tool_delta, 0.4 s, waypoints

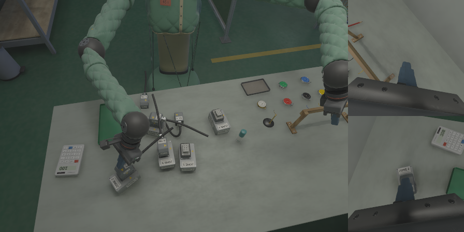R -204 728 244, -39 86 -32, -65 0 76, 0. L 604 650 384, 39 86 -32, -64 0 -77, 0. Camera 875, 0 85 53, 100 1 0

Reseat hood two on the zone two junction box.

R494500510 L500500500
